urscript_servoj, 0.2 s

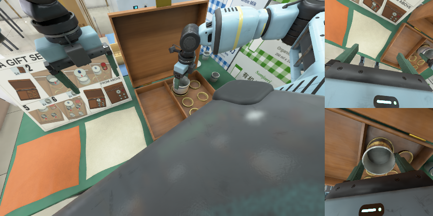R joints -38 114 56 112 93 -74 25, 463 -367 84, 0 0 -100, 31 -95 -1, 84. L joints 142 7 -95 81 111 -91 74, 499 -26 259, 0 0 -100, 0 -100 0, 110. Torso joints 354. Base. Head -36 58. Camera 187 -41 490, 42 -31 -85, -59 -80 0
servoj([-0.6603, 1.9872, 0.9797, 1.9496, 1.6256, -1.2865, 0.4285]) # right
rq_move(60) # right
servoj([2.4741, 0.1152, -1.6566, 1.4166, 1.9358, -1.5867, 1.2896]) # left
rq_move(0) # left
set_torso([0.354])
set_base([0.000, 0.000, 0.0000])
set_head([-0.6362, 1.0151])

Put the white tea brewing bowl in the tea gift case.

servoj([-0.6819, 1.9919, 0.9661, 1.9301, 1.6120, -1.2575, 0.4163]) # right
rq_move(74) # right
servoj([2.4741, 0.1166, -1.6565, 1.4182, 1.9358, -1.5865, 1.2900]) # left
